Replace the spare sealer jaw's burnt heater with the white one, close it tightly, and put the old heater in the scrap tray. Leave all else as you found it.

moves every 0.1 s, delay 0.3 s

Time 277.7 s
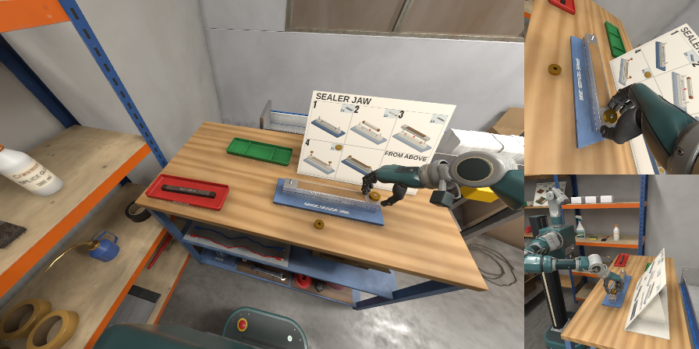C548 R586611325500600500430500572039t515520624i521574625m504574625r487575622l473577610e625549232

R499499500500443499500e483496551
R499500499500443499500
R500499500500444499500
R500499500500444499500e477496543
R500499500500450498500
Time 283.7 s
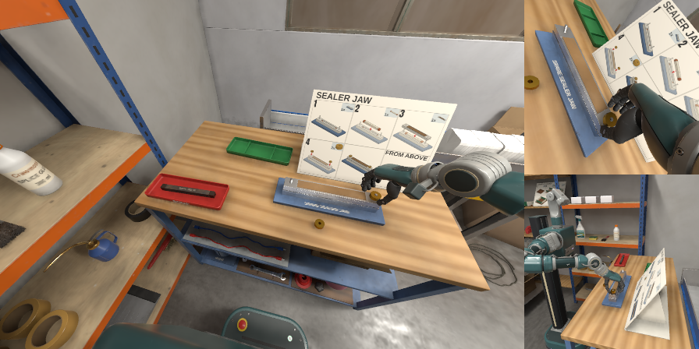C548 R585610327501600500456500590039t515520625i521574625m504574625r487575622l473577610e626550230

hold
hold
R500500499499500500500t500503500i500498500m500497500r500497500l500499500
R500500498498500500500t500508500i500492500m500491500r500491500l500494500
R501499497499501500500t500511500i500488500m500489500r500489500l500490500
R500499497500502500500t501506499i500498500m500500499r500496500l500494499
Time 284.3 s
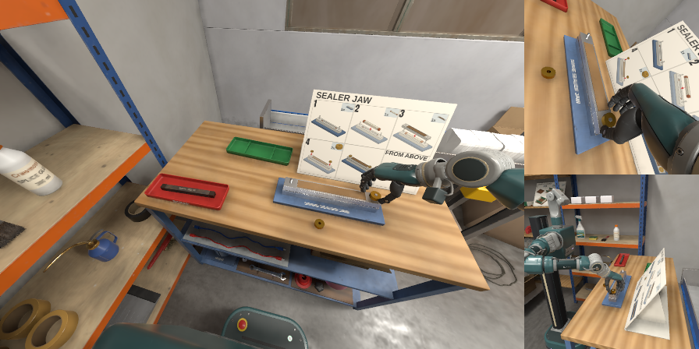C548 R585610327500600501440499580039t515520624i521574625m504574625r487575622l473577610e626550231

R500499497500503500500t501514496i500497498m500501498
R500500498500505500500t502522492i500494497m500499498
R500499499500509500500t503523491i500491497m500496498l500501500e500497496
R498498500500514500500t503524491i499489497m500493498r500498500l500499500
R498498500500523500500t503522492i499488497m500492498r500496500l500497500
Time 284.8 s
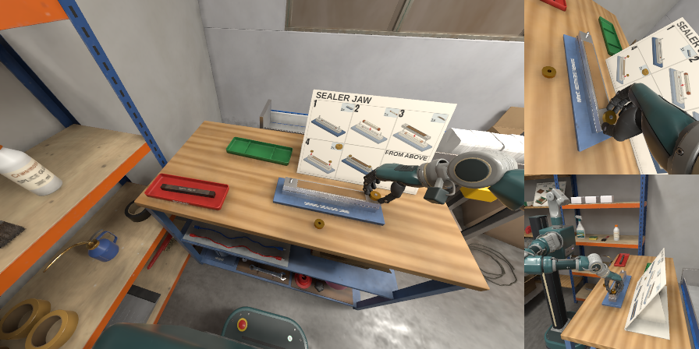C548 R585610326500600499442500581025t515527624i521567625m504568625r487566622l473568609e626550230

R498499500500532500500l500496500
R499499501500539499500t506522492
R499499501500542499500t509523492m501492498
R499498501501539499500t511522492
R499498501501531500500
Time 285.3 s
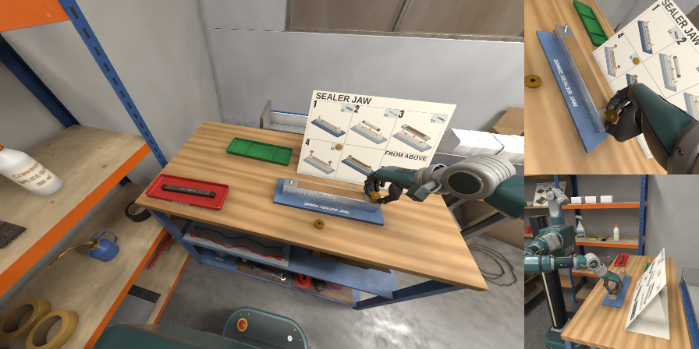C548 R585611325499600499469501595021t510531623i522565624m504567624r487564622l473566609e626550228

R499498500500523500500t516523492
R498498500500519499500
R499499499500496500500t518523492i497488496
hold
hold
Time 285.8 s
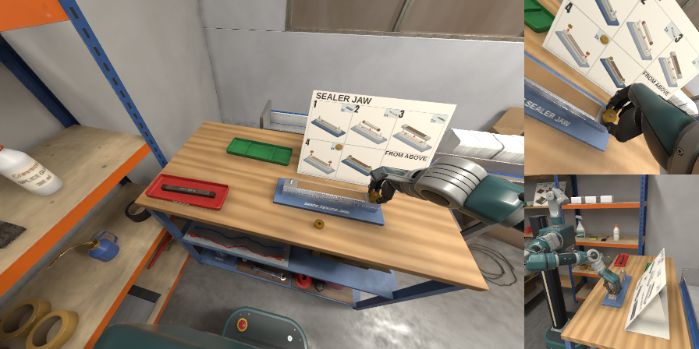C548 R586611326499600500526501597020t506531622i523565625m504566625r487563622l473565609e625549233

R500500500t506522492
hold
Rt504516495i499491498m500494498
Rt501505499i500497500m500498500
Rt500499500i500501500m500501500r500501500l500501500
Ri500502500m500502500r500502500l500502500
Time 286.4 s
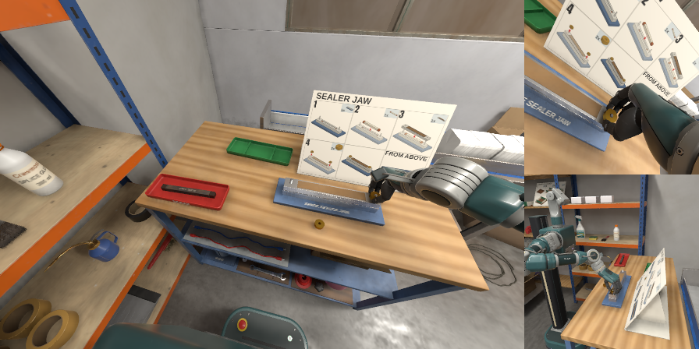C548 R586611326499600500522501598021t516531623i522566625m503567625r487563622l473565609e626550232

Rt501499500i499502500m500503500r500503500l500503500
Rt501499500i500502500m500503500r500503500l500503500
Rt500492500i500506500m500506500r500508500l500508500
Rt499488500i500511500m501507500r500511500l500511500
R498499499i499508500m501505500
Rt499495501i499503500
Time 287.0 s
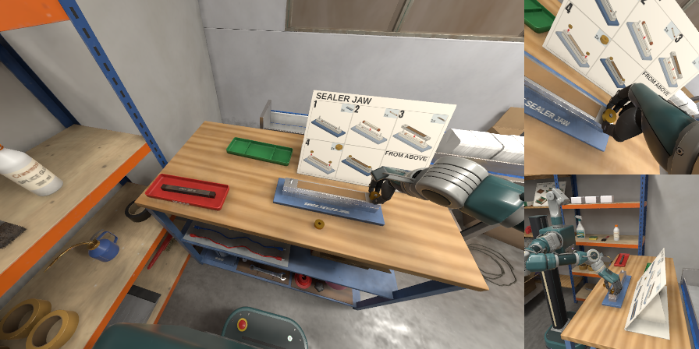C548 R586611326499600500523501597027t516527624i522569625m503570625r487567622l473568609e626550232

R498497499i499499500
R497488499500498500500
R494479497500493500500t500501500i500499500
R485479494500479499500
R476485490500466499500
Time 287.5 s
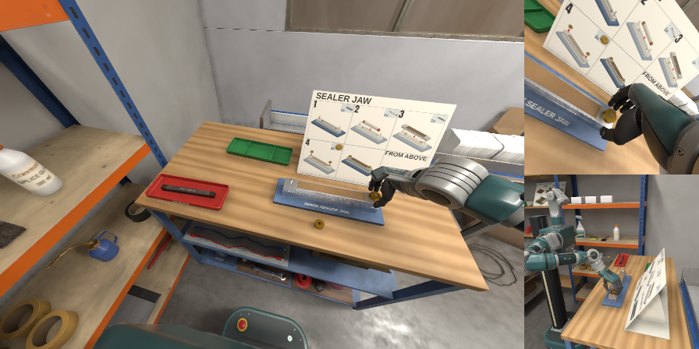C548 R586610326499600499522501597045t515517625i521577625m504576625r487577622l473579609e626550232

R470493488500458499500
R469499488500456500500e500499497
R469503488500455500500e500498503
R469502489500455500500e500497509
R469502488500455500500e498498518
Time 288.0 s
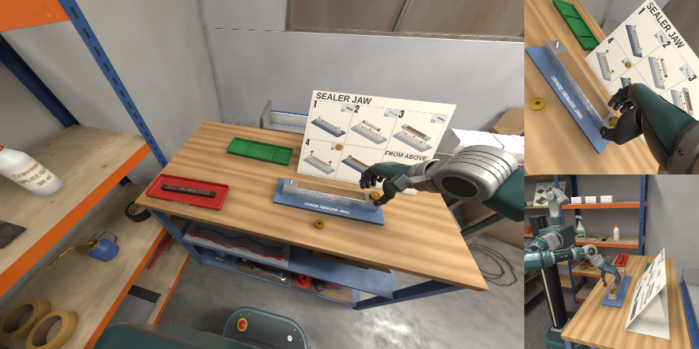C548 R576603322501600499475501597044t515517624i521576625m504576625r487577622l473579609e626549228

R469502488500455500500
R469502487500455501500
R469502487500455501500
R469503488499456500500
R470506489500457500500e489499540
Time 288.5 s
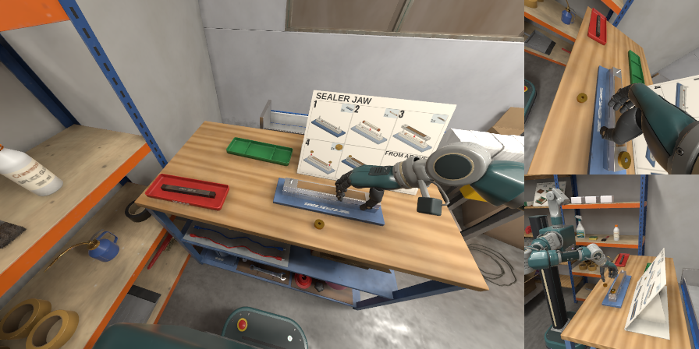C548 R561604316501600500414501551044t515517624i521576625m504576625r487577622l473579609e625548235

R474516490500463500500e488501537
R480525491500471500500
R489527494499483500500
R495522497500492500500
R499513499
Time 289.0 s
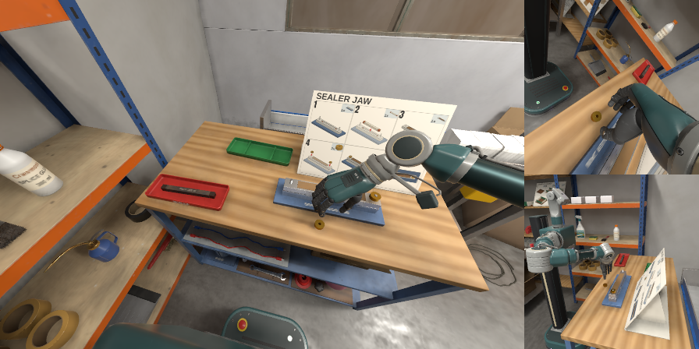C548 R548609310500600500402500482044t515517624i521576625m504576625r487577622l473579609e621548253

R499505499
hold
hold
hold
hold
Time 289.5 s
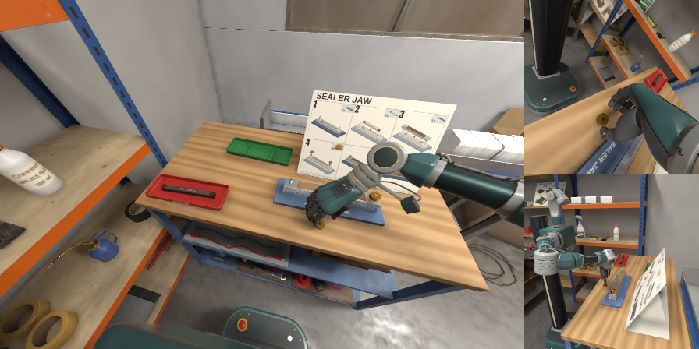C548 R546617310500600500404500471044t515517624i521576625m504576625r487577622l473579609e619552258

hold
R497507501r500498500l500498500
R496516503t500508499i500496500m500498500
R496522503t500502500i500498500
R498522503t500509499i500496500m500497500
R498517501t500497500i500501500m500499500e498505505
R499510500i500501500
R499503499
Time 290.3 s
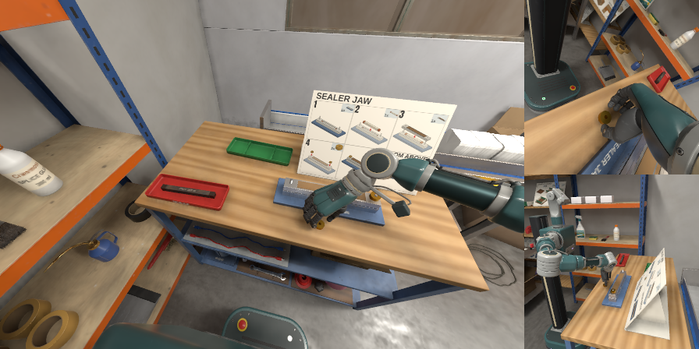C548 R545623311500600500404500472037t515522624i521574625m504575625r487575622l473577609e618554260

R499501499
hold
hold
hold
Rt500505500i500495500m500494500r500494500l500494500
Rt500510500i500489500m500490500r500489500l500489500
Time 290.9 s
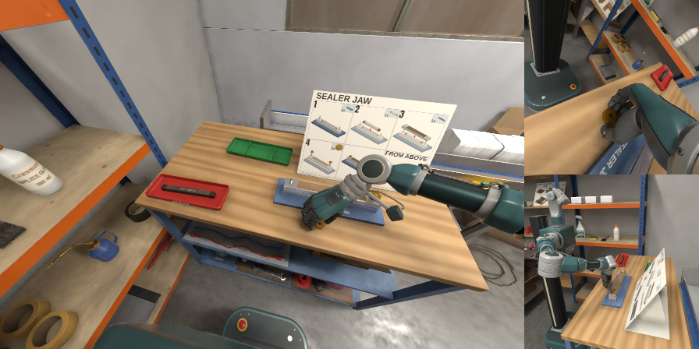C548 R545627311500600500404500472040t515519624i521575625m504574625r487575622l473577609e617555261

Rt500503500i500499500m500499500r500494500l500495500
Rt501509498i500496499m500498499r500495500l500496500
Rt501514496i500495498m500499498
Ri500492499m500495499r500497500l500497500
Rt500507499i500494499m500497500l500497500
Rt501508499i499492499m500496500r500498500
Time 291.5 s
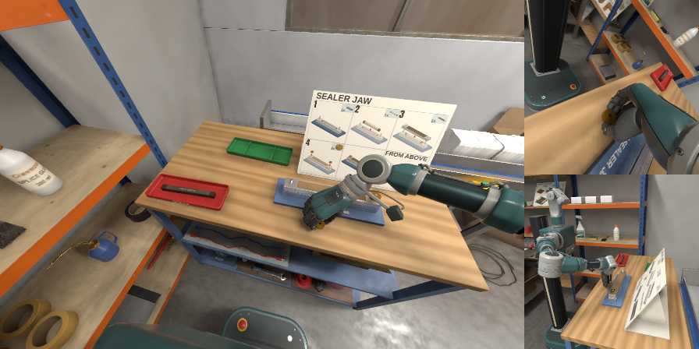C548 R545627311500600500404500472026t515527623i521569625m504568625r487566622l473569609e617555261

hold
Rt501510498i499492498m500496499r500498500l500498500
Rt501512497i500491498m500496499r500498500
hold
R499494499
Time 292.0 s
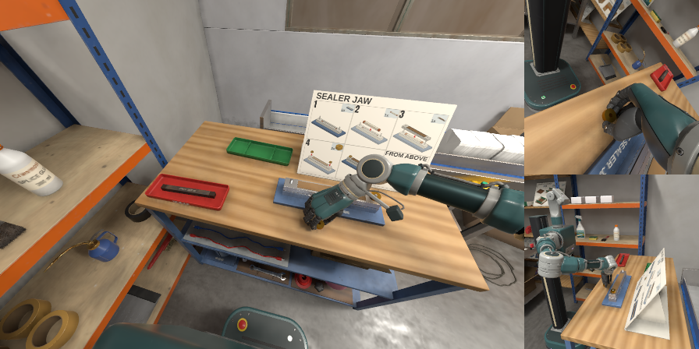C548 R545627311500600500404500472023t515529624i521568625m504566625r487563622l473565609e617555262

R499484499
R499473499
R499467499
R498463500500499500500t501514496i499491497m500495498r500499500l500499500e500484498
R496462502500495500500t501516495i499490497
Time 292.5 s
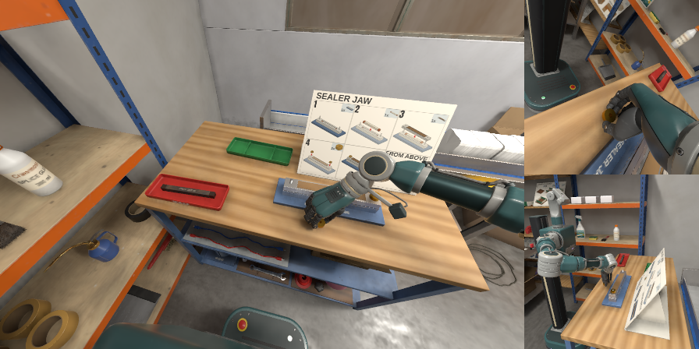C548 R545623311500600500404500472022t515529624i521567625m504566625r487562622l473564609e617554261

R493465508500486499500t502518495i499489497m500494498
R488472517499472499500
R483481524499462499500e466492552
R481488527499456499500i500488497e457496557
R481492527500454499500e452495553
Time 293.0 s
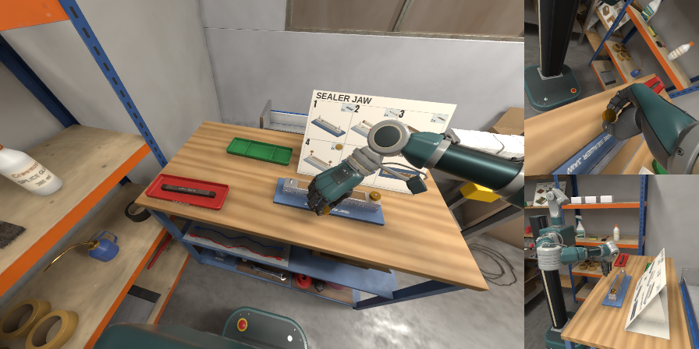C548 R543605313500600501409501460022t515530624i521567625m504566625r487561622l473563609e616547263

R481494527500454499500e448498549
R481494527500454499500e445498544
R480494527500454499500e443494538
R480494527500455499500e441480530
R482494527500456499500e442476523
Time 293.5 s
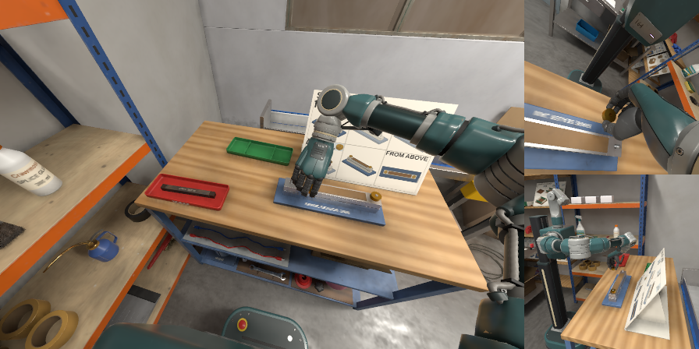C548 R534600326500600500462500407021t516530624i522567625m504566625r487561622l473563609e595544288

R485494523500462499500e452484516
R489496517500471499500e465489509
R493498510501482499500e478493505
R497499504501491499500e489496502
Re496499501
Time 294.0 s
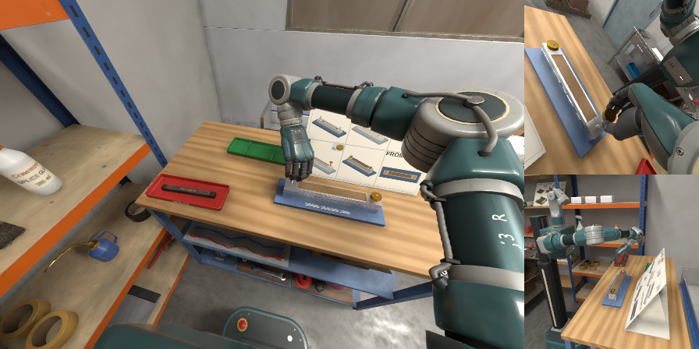C548 R526597339500600499534499406021t516530624i522567625m504566625r487561622l473563609e568537302

hold
hold
hold
hold
hold
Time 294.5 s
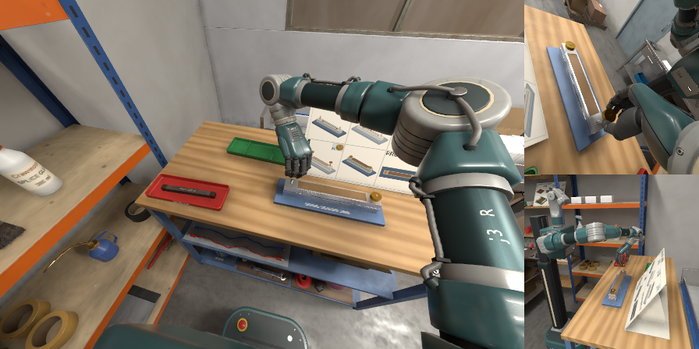C548 R525597341501600500545500411021t516530624i522567625m504566625r487561622l473563609e563535303

hold
hold
R498500499
hold
hold
Rt500517495m501493498
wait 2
R497508499
R496516500
R496520500
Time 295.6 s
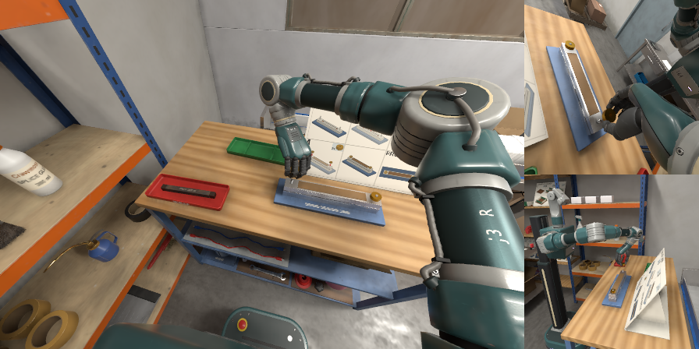C548 R525597341501600500545500410021t515530624i522567625m504566625r487561622l473563609e563535303

R497516500t503518495i498489497
R498510499
hold
hold
hold
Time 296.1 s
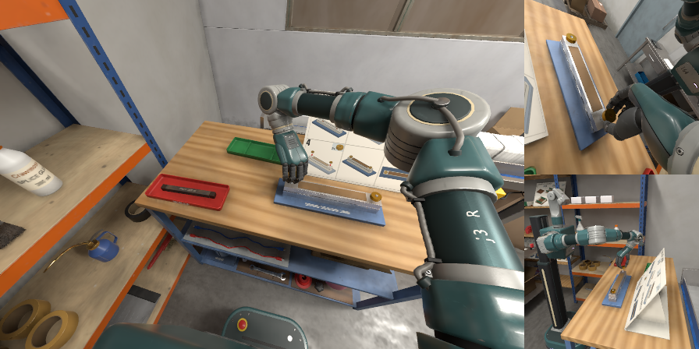C548 R524605341501600500545500410021t515530624i521567625m504566625r487561622l473563609e562540304

hold
R498500499
R499501499
R499502499
R500501499
R500501499t500518494
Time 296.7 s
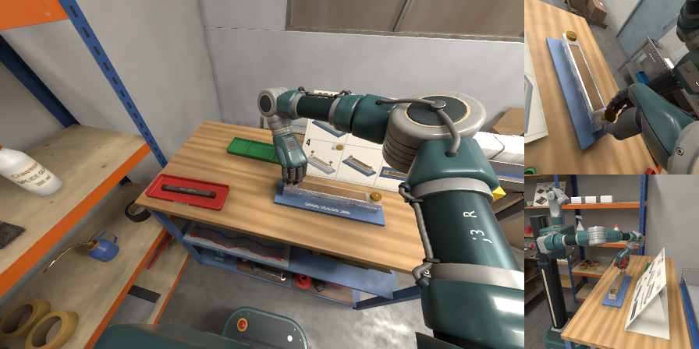C548 R523605341501600500545500410021t516530624i520567626m504566625r487561622l473563609e562540304

R500501498
R499501498
R498501498
R498503499
R499504500
